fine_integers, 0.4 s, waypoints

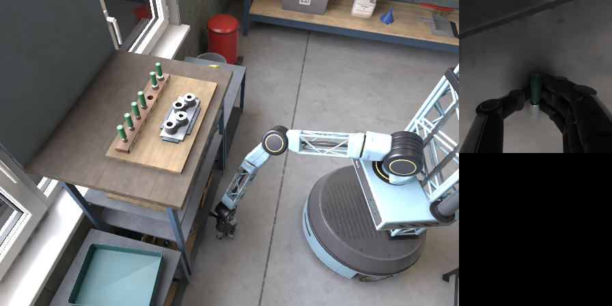R 751 -28 23, 0 0 -100, -60 -80 1, 16, tips 0 -20 175, 30 19 177, 0 19 178, -30 19 178. Base. Camera 799 678 1771, -5 -58 -81, -100 6 2
75117,-2835,2300,29766,-9903,-50,1582,0,-1997,17477,3034,1939,17749,0,1915,17750,-3034,1938,17754,0,0,0

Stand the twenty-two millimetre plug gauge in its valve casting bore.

74648,-2815,3878,29836,-9777,259,112,0,-1112,17193,3034,1408,17584,0,1387,17587,-3034,1402,17588,-8,0,1
